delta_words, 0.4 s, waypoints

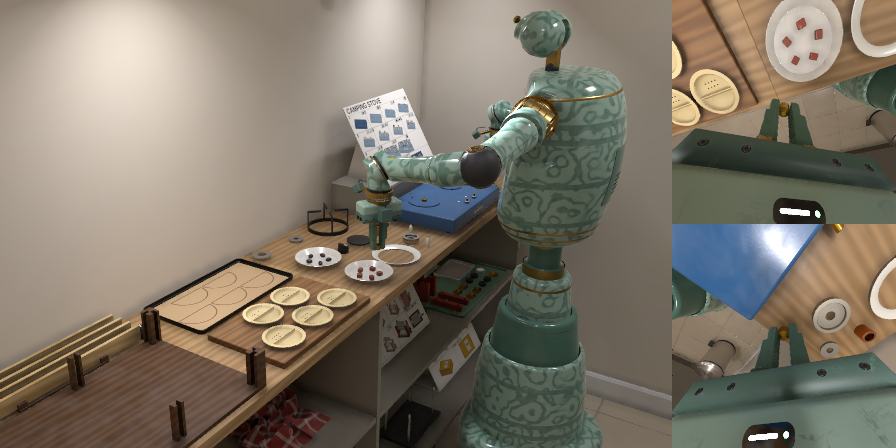R 581 742 2423, -1 100 1, -35 -1 94, 14. L 110 716 1667, -1 100 0, 91 1 41, 14. Base. Camera 1706, 0 37 93, 100 0 0

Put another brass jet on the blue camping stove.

R left 34 up 12 near 10 ccw 37 close 7 L right 42 away 118 ccw 19 close 7 B500500500
